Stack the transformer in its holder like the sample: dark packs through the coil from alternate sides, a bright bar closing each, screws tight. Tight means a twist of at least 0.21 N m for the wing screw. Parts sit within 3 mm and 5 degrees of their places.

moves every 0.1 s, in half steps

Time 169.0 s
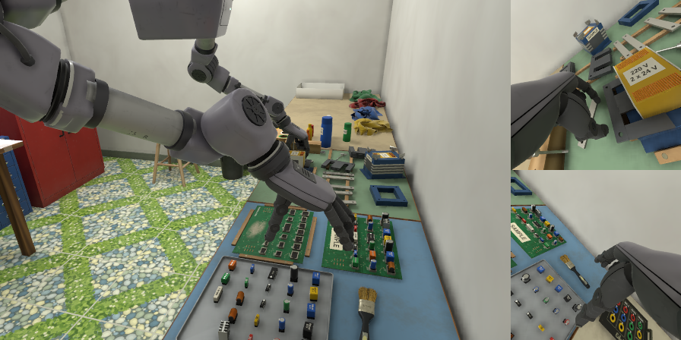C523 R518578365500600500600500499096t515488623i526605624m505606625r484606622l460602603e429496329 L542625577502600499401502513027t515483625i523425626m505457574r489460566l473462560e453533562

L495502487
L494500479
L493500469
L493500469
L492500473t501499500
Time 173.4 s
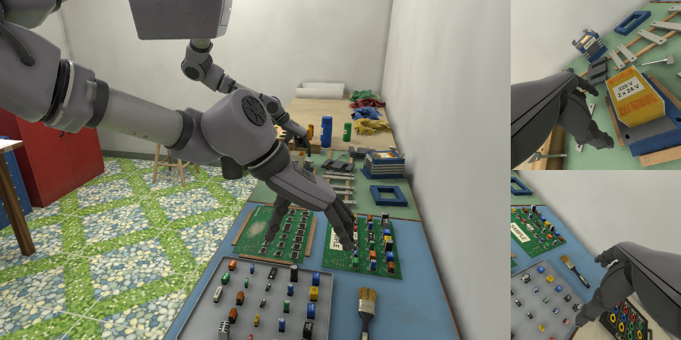C523 R518578365500600500600500499096t515488623i526605624m505606625r484606622l460602603e429496329 L541620571502600500401502514054t515501624i525406626m505457574r489460566l473462560e448531562

Lt500489491i499511491
Lt500489487i499510487
Lt500490487i499509488
Lt500490492i499509492
Lt500490497i499510497
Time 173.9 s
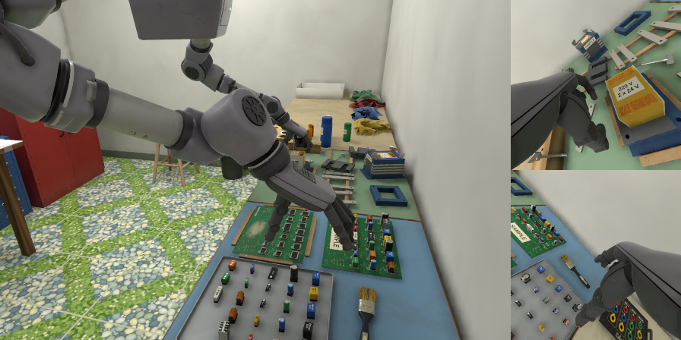C523 R518578365500600500600500499096t515488623i526605624m505606625r484606622l460602603e429496329 L541620571502600500401502514028t515484609i524424610m505457574r489460566l473462560e448531562

Lt501500500i500500499
Lt501494498i500506498m500500498r500500498l500500498
Lt500499499i500502500m500500501r500500501l500501500
Lt500496499i500504500r500500501l500500501
Lt500498500i500502500m500500501r500500501l500500501
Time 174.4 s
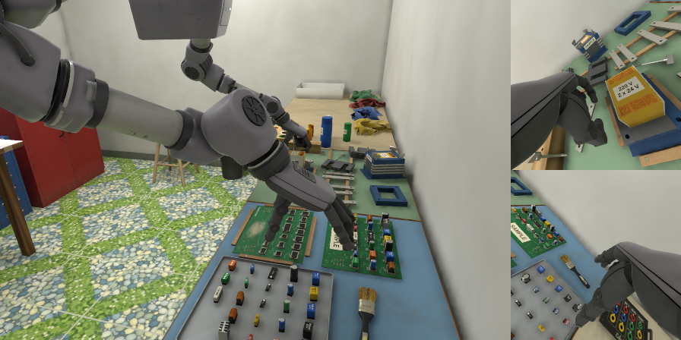C523 R518578365500600500600500499096t515488623i526605624m505606625r484606622l460602603e429496329 L541620571502600500401502514018t516477608i523431609m505457574r489460566l473463560e448531562

Lt500501500i500501500
Lt499500500
Lt500497499i500505499m500500499r500500499l500500499
Lt500500501i500500501m500499500r500499500l500500499
Lt500499501r500500501l500499500
Li500497501m500500501r500500501l500500501
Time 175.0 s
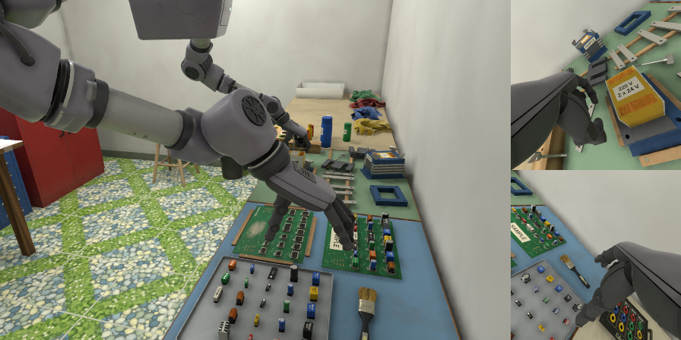C523 R518578365500600500600500499096t515488623i526605624m505606625r484606622l460602603e429496329 L541620571502600500401502514016t516476609i523432610m505456574r489460566l473462559e448531562

hold
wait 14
L501498504500494500500
L503494508499488498500
L503496509499478498500
L505502513500470500500
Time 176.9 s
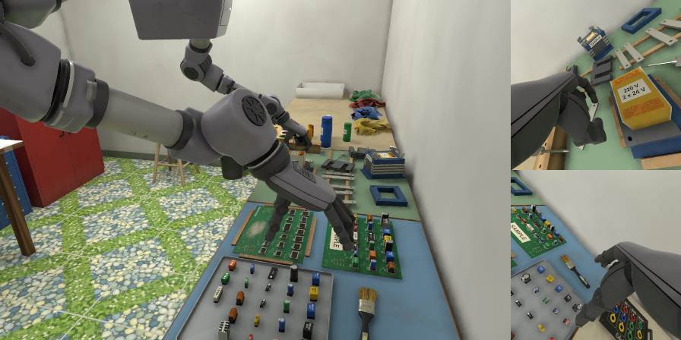C523 R518578366500600500600500499096t515488623i526605624m505606625r484606622l460602603e429496329 L541619572503600499400503505016t516475609i523432610m505457574r489460566l473462560e447531561

L506506517500462500500
L508508521502454499500
L509510524502446499500
L510512522500442500500
L511514524500442500500
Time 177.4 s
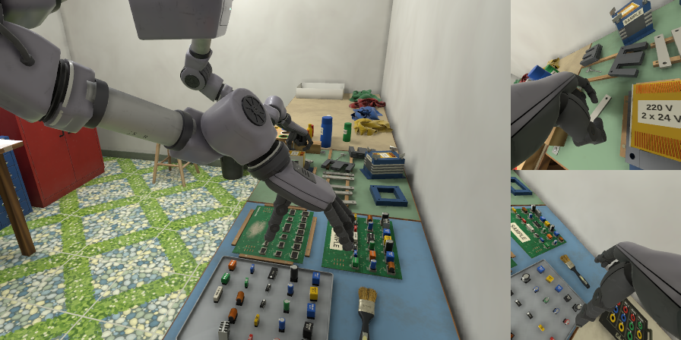C523 R518578365500600500600500499096t515488623i526605624m505606625r484606622l460602603e429496329 L543622578502600500408502461016t516475609i523432610m505457574r489460566l473462560e448538552

L509514524502442499500
L508514523502446499500
L510514522501450497500
L509514518501460497500
L505514515500468500500
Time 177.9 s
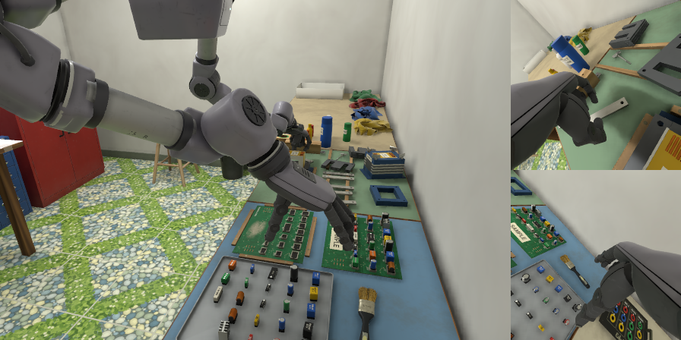C523 R518578365500600500600500499096t515488623i526605624m505606625r484606622l460602603e429496329 L546625584503600502436503423016t516475609i523432610m505457574r489460566l473462560e456545545

L503512509501478502500
L502510506501488502500
L501508502500494500500
hold
hold
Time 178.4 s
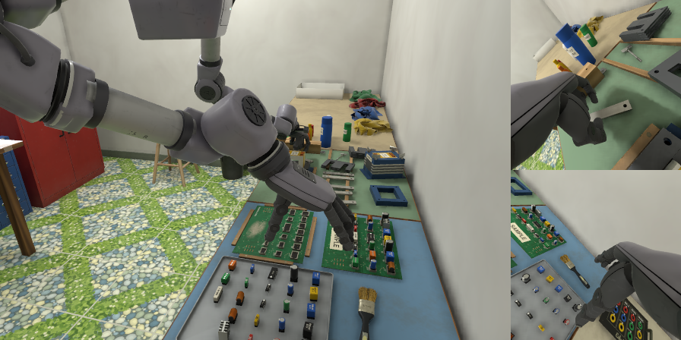C523 R518578365500600500600500499096t515488623i526605624m505606625r484606622l460602603e429496329 L546628585502600502446503416016t516475609i523432610m505457574r489460566l473462560e460547543

L501516504
L502530506
L503530503
L501522502
L500514500
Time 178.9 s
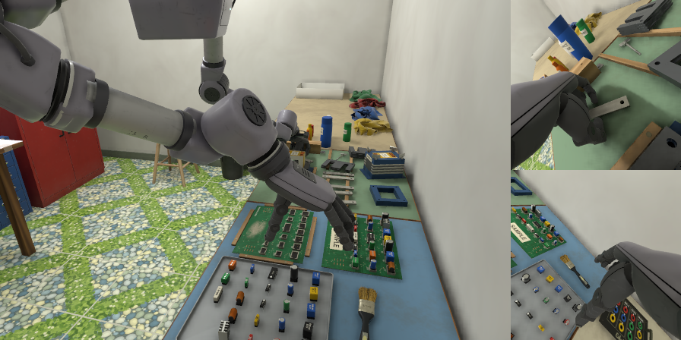C523 R518578365500600500600500499096t515488623i526605624m505606625r484606622l460602603e429496329 L547633586502600502446503416016t516475609i523432610m505457574r489460566l473462560e464548541

hold
hold
Lt500498501i500502500
Lt500495501i499505500
hold
L498504501i500505500
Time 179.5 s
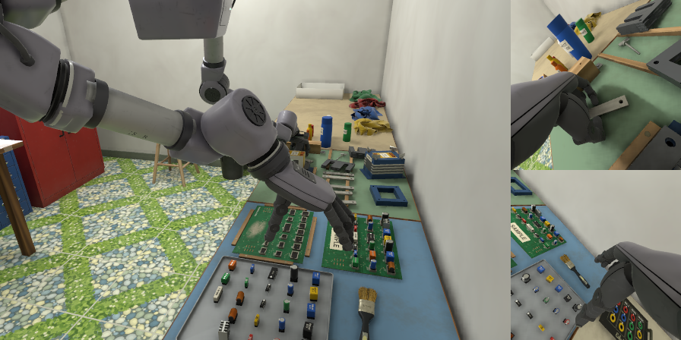C523 R518578365500600500600500499096t515488623i526605624m505606625r484606622l460602603e429496329 L547634586502600502445503416011t515473608i522436610m505457574r489460566l473462560e464548541

Lt501498500i500505499
L498504501502498499500i500505500
Lt500498500i499505500
Lt500497501i499505500
Lt500500501i500501500
Lt501497499i500503498m500500499r500500499l500500499
Lt501494498i500505496m500500497r500500497l500500497
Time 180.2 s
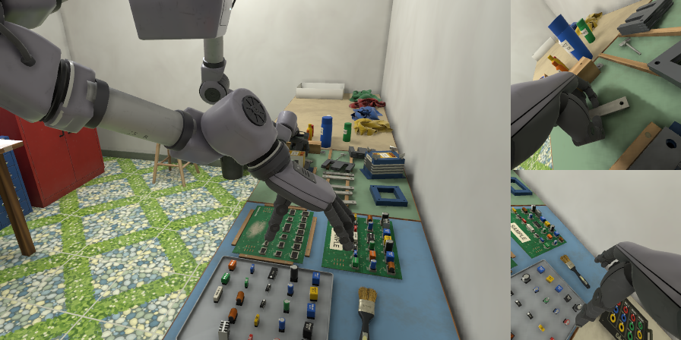C523 R518578365500600500600500499096t515488623i526605624m505606625r484606622l460602603e429496329 L547634586503600503446504416007t515471608i522442610m505457574r489460566l473462560e464548541

Lt501492497i499508495
Lm500500497r500500497
Lt501491498i499508496m500500497r500500497l500500498
Lm500500497r500500497l500500498
Lm500500497r500500497l500500498
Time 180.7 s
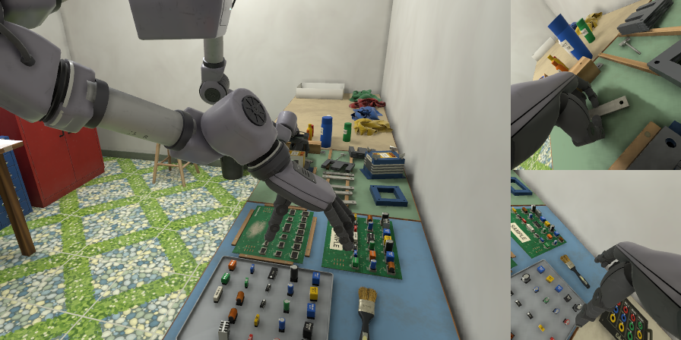C523 R518578365500600500600500499096t515488623i526605624m505606625r484606622l460602603e429496329 L547634586503600503446504416006t515471607i522442609m505456569r489460561l473462556e464548540

Lm500500497r500500497l500500498
L498500501
L497488499m500500497r500499497l500499498
L497472497
L490452484502496499500m500500497l500499498
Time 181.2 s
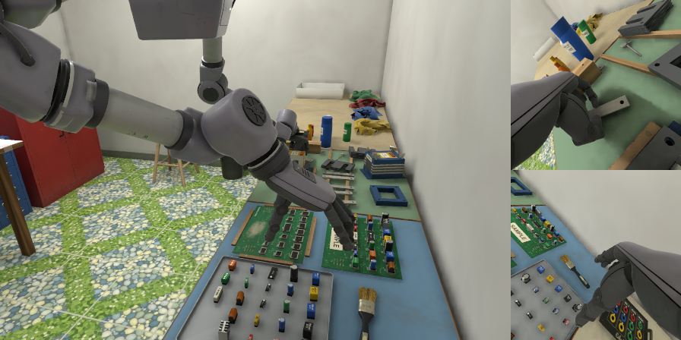C523 R518578365500600500600500499096t515488623i526605624m505606625r484606622l460602603e429496329 L547631586503600503446504416006t515470608i522442610m505456565r488459557l473462553e462547541

L480438469504490499500m500499498r500499499l500499498
L469432450505482496500
L461428440507478495500
L456428431507474495500
L455434429509472495500
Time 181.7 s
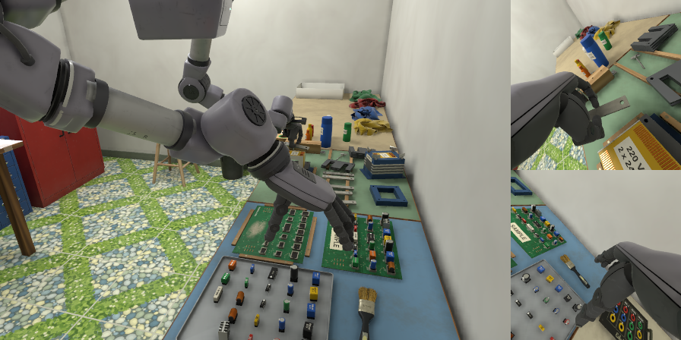C523 R518578365500600500600500499096t515488623i526605624m505606625r484606622l460602603e429496329 L538613573505599509461510408006t515470609i522442610m505455563r488458556l472461551e447546536

L453440424511470494500
L451452418511468494500
L450480416509468497500
L452512420509470497500
L462552437508478497500
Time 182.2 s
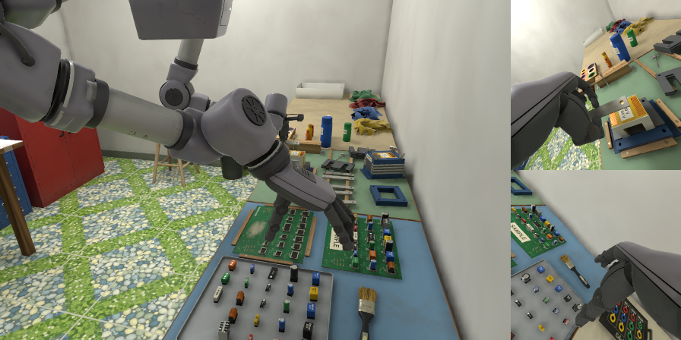C523 R518578365500600500600500499096t515488623i526605624m505606625r484606622l460602603e429496329 L524604552506598520490521403006t515470609i522442610m505455563r488458556l472461551e438547507

L477584461504488499500
L489588483502494499500
L495578491
L498556501500498500500
L502532510
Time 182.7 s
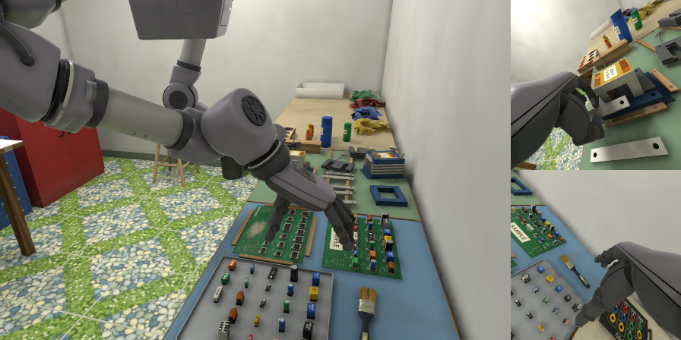C523 R518578365500600500600500499096t515488623i526605624m505606625r484606622l460602603e429496329 L520624546505597523497523403006t515470609i522442610m505455563r488458556l472461551e444549503

L503514509
hold
hold
hold
L501500502494502500500
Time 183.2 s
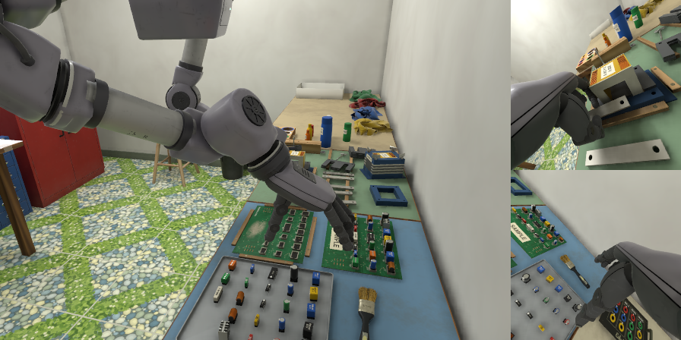C523 R518578365500600500600500499096t515488623i526605624m505606625r484606622l460602603e429496329 L521626548505597523497523403006t515470609i522442610m505455563r488458556l472461551e445549504

L501500504486504503500
L500500506480508503500
L501500508478508504500t502491495i500508496r500499499l500499500
L500502506484506502500
L501506504490504502500
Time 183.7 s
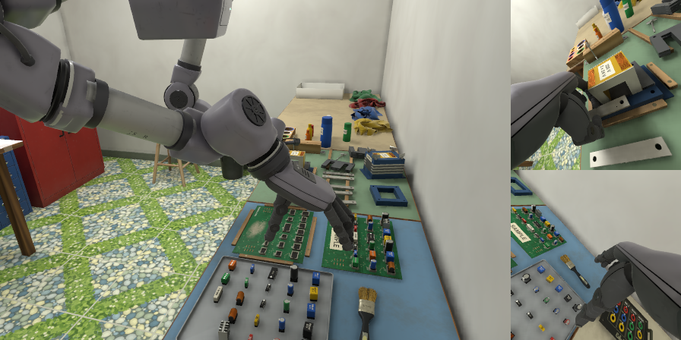C523 R518578365500600500600500499096t515488623i526605624m505606625r484606622l460602603e429496329 L521627549504600507491507401006t515470608i522442610m505455563r488457555l472460551e442549509

hold
L502502499498500501500
hold
hold
Lt501493497i499506497
Lt501498499i500502499
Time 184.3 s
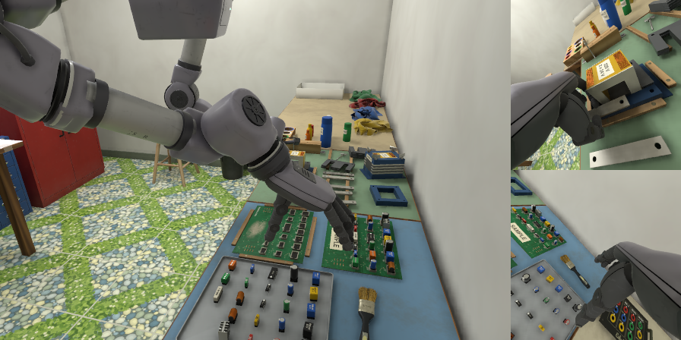C523 R518578365500600500600500499096t515488623i526605624m505606625r484606622l460602603e429496329 L521627549503600505490505401006t515470608i522442610m505455563r488457555l472460551e442549510

Lt500501500i500499500
hold
Lt500501500i500498500
Lt500502500
Lt500504500i500496501
Lt500505500i501491500m500501503r500501503l500501502
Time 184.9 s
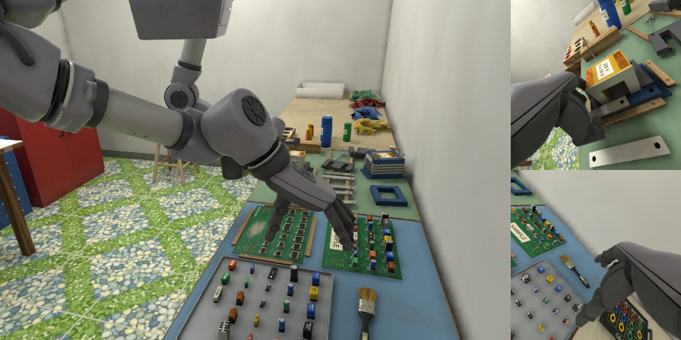C523 R518578365500600500600500499096t515488623i526605624m505606625r484606622l460602603e429496329 L521628548503600505490505401009t515472608i522440609m505455563r488457555l472460551e443549510

Lt500503500i501490500m500500506r500501505l501502505
Lt500500501i501491500m500500506r500501505l501502506
L500498500i500498500m500500506r500501505l500501505
L500492500i500502500m500501505r500501505l500500503
L498486501t500499500m500501504r500501505l500500502
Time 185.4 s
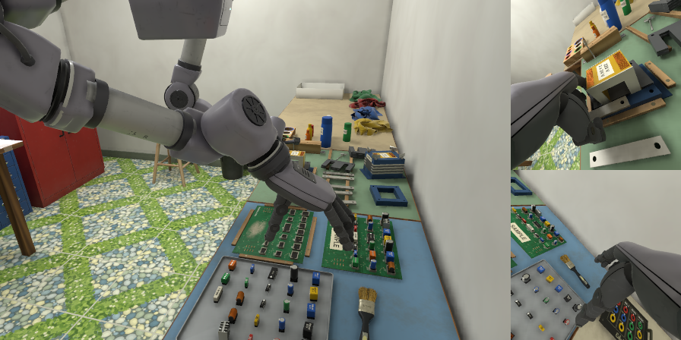C523 R518578365500600500600500499096t515488623i526605624m505606625r484606622l460602603e429496329 L521627548503600505490505401015t515474609i523431609m505456572r489459563l473462558e442549510

L498486501r500501503
L500488500
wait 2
L500500500
hold
L498500501i500501500
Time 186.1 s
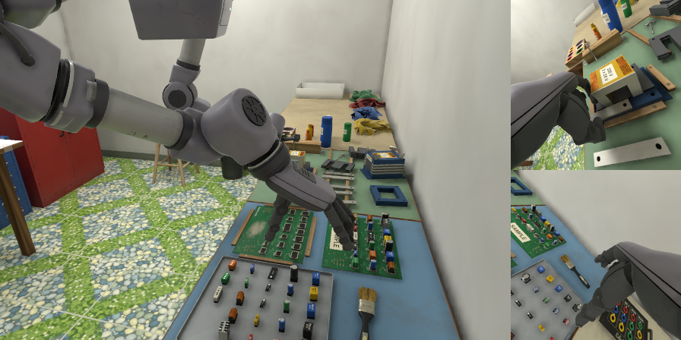C523 R518578365500600500600500499096t515488623i526605624m505606625r484606622l460602603e429496329 L521624548503600505490505401013t515474609i523433609m505457574r489460566l473462559e441548510

L492500501499496496500t500497500i499505500
L482500504497490492500
L469502507496484489500t500496500i499505500
L459504511496478484500i499505500
L451504512495476481500t500498500
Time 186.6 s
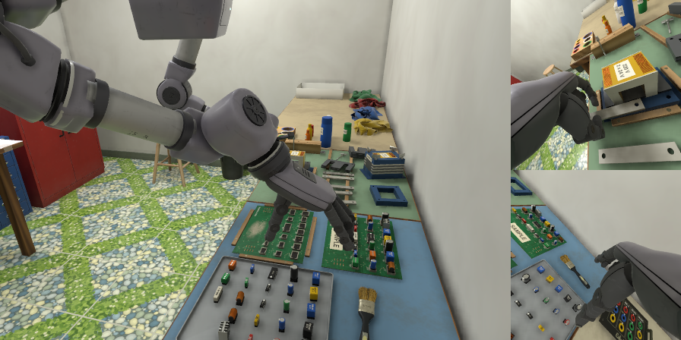C523 R518578365500600500600500499096t515488623i526605624m505606625r484606622l460602603e429496329 L515625550511599503502502400006t515470609i522439609m505457574r489460566l473462559e436546511

L450504510494474479500t500498500i499505500
L453504511495476481500t500497500i499505500
L460506508495480485500t500496500i500505500
L474516505496486489500t500496500i499505500
L494524502498492494500t500496500i499505500
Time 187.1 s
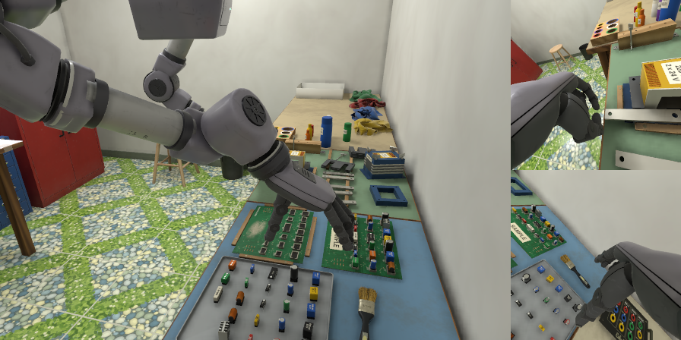C523 R518578365500600500600500499096t515488623i526605624m505606625r484606622l460602603e429496329 L504627552527596501522495403000t515465609i521447610m505457574r489460566l473462559e427540514

L514520497t500496500
L527510492t500496500
L533504490t500495500
L535502491t500495500
L535500491t501498499i500502499
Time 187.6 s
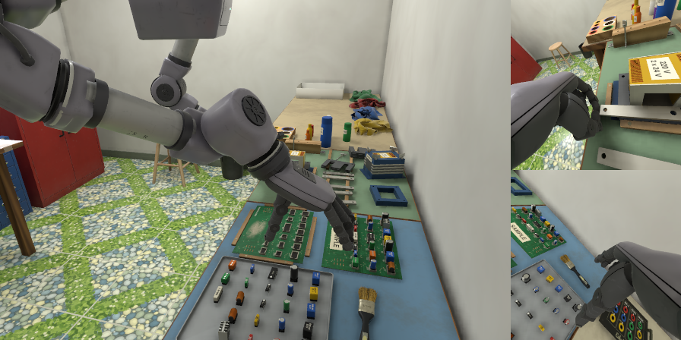C523 R518578365500600500600500499096t515488623i526605624m505606625r484606622l460602603e429496329 L511630551528596502523495403000t515460609i521450610m505457574r489460566l473462559e433544512

L533500490t501498498i500503498m500500498r500500498l500500498
L525500493t501498498m500500497r500500497
L516500496m500500497r500500497l500500497
Lm500500497r500499497
L502500499l500499498
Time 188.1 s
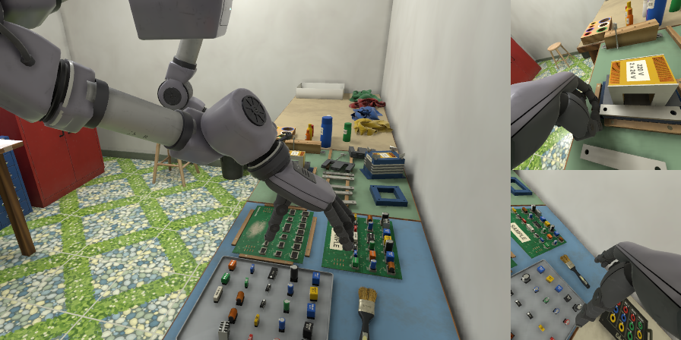C523 R518578365500600500600500499096t515488623i526605624m505606625r484606622l460602603e429496329 L517630549527596501523495403000t515460609i521450609m505457570r489460562l473462556e438547511

Lm500499498
hold
hold
L502500499
L506500498
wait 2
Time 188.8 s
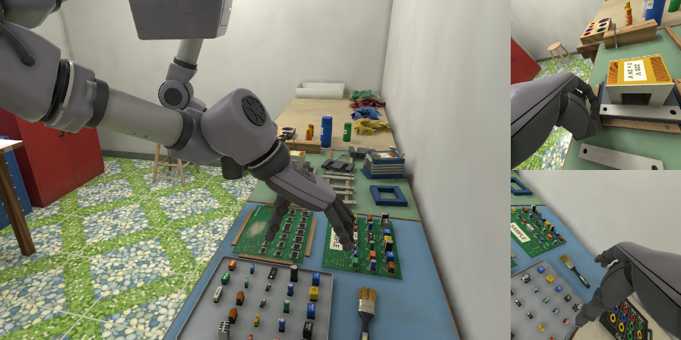C523 R518578365500600500600500499096t515488623i526605624m505606625r484606622l460602603e429496329 L517630549527596501523495403000t515460609i521450609m505456568r489459561l473461555e438547510

hold
L491488503
L483478506i500502499
L485476505
L492478503
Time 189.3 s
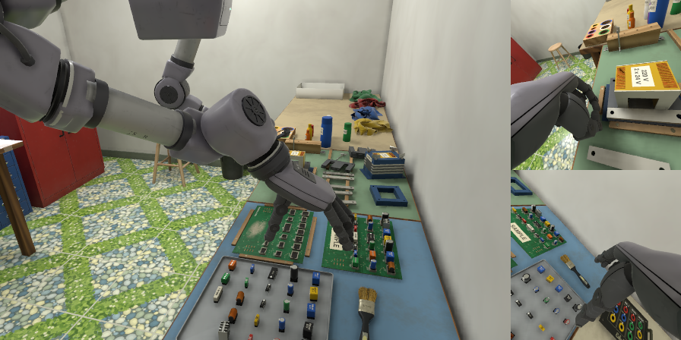C523 R518578365500600500600500499096t515488623i526605624m505606625r484606622l460602603e429496329 L515626550527596501523495403000t515460609i521450610m505456568r489459561l473461555e435545511

L497486499
Lt500498498
hold
Li500501499
hold
Lt500502503i500497503
Lt500513512i502478516m500500502
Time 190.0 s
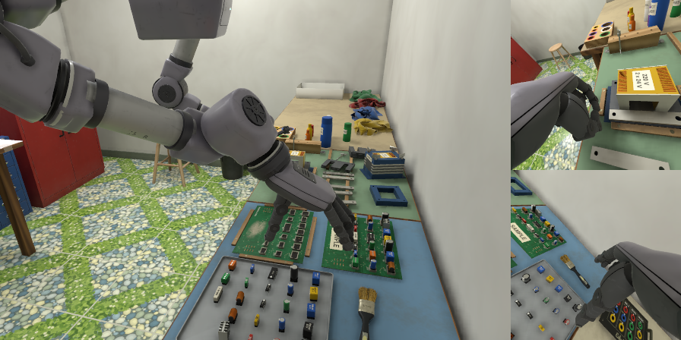C523 R518578365500600500600500499096t515488623i526605624m505606625r484606622l460602603e429496329 L515624549527596501523495403000t515461608i521449610m505456568r489459561l473461555e434545511

Lt498533517i503457517m500501504r500501502l500501501
Lt500546512i504452509m500501505r500501504l500501503
Lt501538503i503469500m500500504r500501505l500501504
hold
Lt501509498i500496499
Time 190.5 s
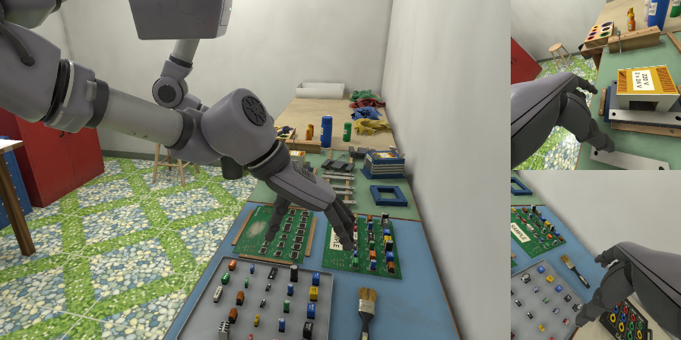C523 R518578365500600500600500499096t515488623i526605624m505606625r484606622l460602603e429496329 L515624549527596501523495403066t515509624i526398625m505456574r489460566l473462559e434545511

Li500497499l500500501
hold
Li500499500
hold
L501492502t500497501i499508501
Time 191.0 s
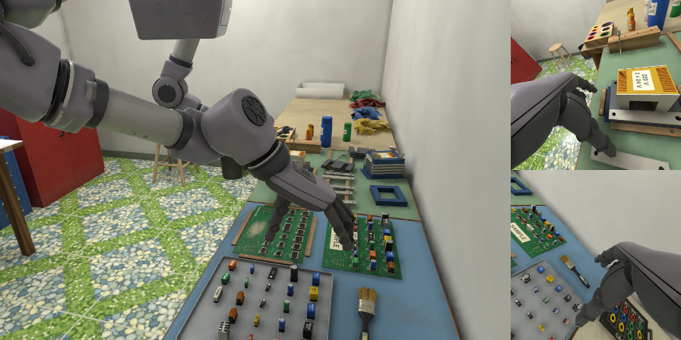C523 R518578365500600500600500499096t515488623i526605624m505606625r484606622l460602603e429496329 L515624549527596501523495403072t515513623i526395625m505456574r489460566l473462560e434545511

L503476503500502500500t500494501i499511501
L509458512501506504500t500491501i499512500
L517444524501516508500t500489501i499511500
L531438538498528513500t500489500i499511500
L543440553499538520500t500489500i499511500
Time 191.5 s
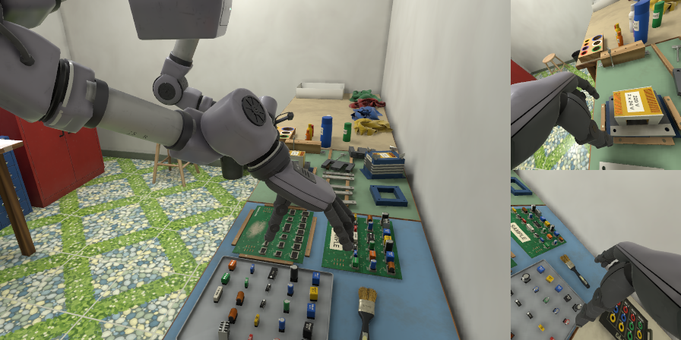C523 R518578365500600500600500499096t515488623i526605624m505606625r484606622l460602603e429496329 L520611556520598497508496400047t515498624i524415625m505456574r489460566l473462560e433543519

L552450560502546523500t500489500i499511500
L554460561504550524500t500489500i500505500
L554468559507550525500t500489500i500505500
L551478558508548523500t499500500i500502500
L546492551509544518500t500498500i499507499m500500499r500500498l500500499
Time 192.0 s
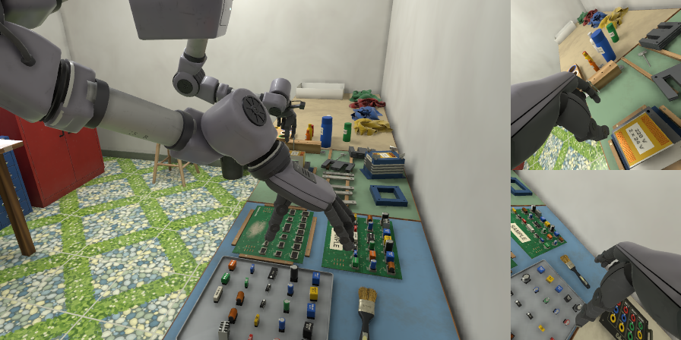C523 R518578365500600500600500499096t515488623i526605624m505606625r484606622l460602603e429496329 L533602572497600499463498407031t515486625i523424625m505456574r489460566l473462560e443541543

L537504544507536514500t500502500i500501500m500500501r500499500l500501500
L526514531506524511500t500496500i500501500m500500501r500499500l500501500
L515522518505514507500t500495500m500500501r500500501l500500501
L507522506t500497500i500503500m500500499l500499500
L500514500i500499500
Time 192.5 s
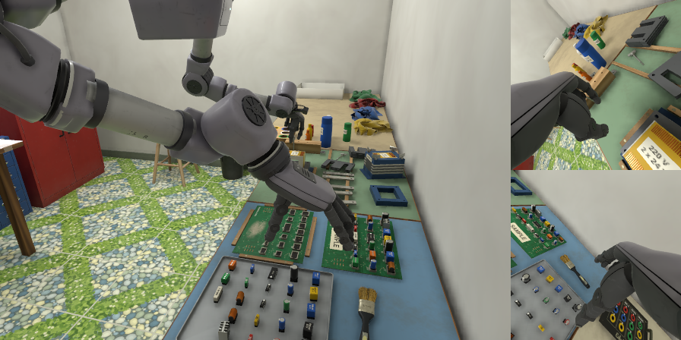C523 R518578365500600500600500499096t515488623i526605624m505606625r484606622l460602603e429496329 L538607578490599504449498414026t515483625i523427625m505456574r489460566l473462560e450542547

L500504500t500499500i500501500
Li500499500
Lm500500501
Lt500499500 B501501497
B505505485
B512512468
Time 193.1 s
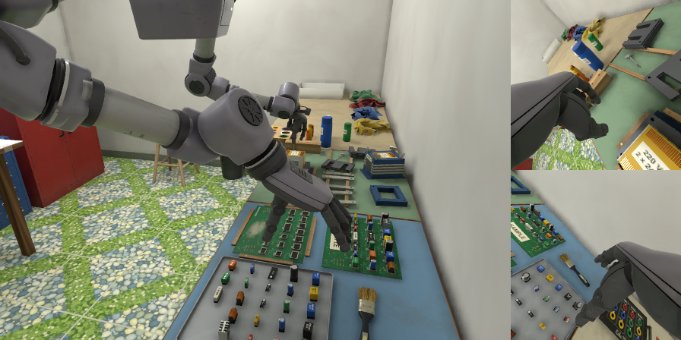C523 R516578365500600500600500496096t515488623i526605624m505606625r484606622l460602603e428496330 L543607577490599505446499416025t515482625i523426625m505456575r489460566l473462560e452542548

B519518452
B524522442
B525523440
B523521445
B518516456
